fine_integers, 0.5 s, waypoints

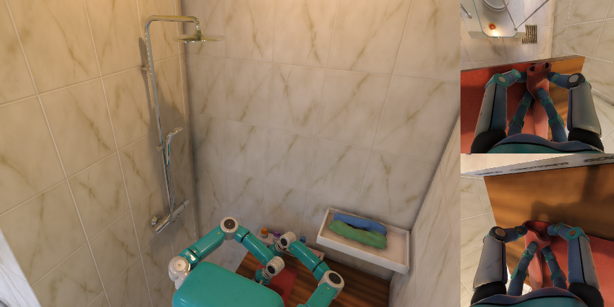R 494 -3 31, 0 45 -89, -71 -63 -32, 34, tips 0 -30 123, 30 0 123, 0 18 126, -7 0 123. L 309 -6 27, 0 44 -90, -70 64 31, 33, tips 0 30 123, 30 0 123, 0 -17 126, -7 0 123. Base. Camera -615 -357 1357, 77 42 -49, 47 -88 0
49383,-333,3071,-24938,10321,2457,3421,0,-2980,12312,3048,0,12316,0,1781,12610,-695,0,12287,30860,-558,2671,-11053,26899,6171,3322,0,3001,12336,2973,0,12294,0,-1662,12602,-733,0,12300,0,0,0

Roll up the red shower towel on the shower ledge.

49396,-780,3071,-25647,10614,2032,8194,0,-4480,12313,4541,0,12315,0,5043,11977,-5473,0,11888,30698,-1100,2871,-11240,27330,5134,8238,0,4488,12336,4473,0,12294,0,-5106,12009,-5493,0,11934,-2,-1,0
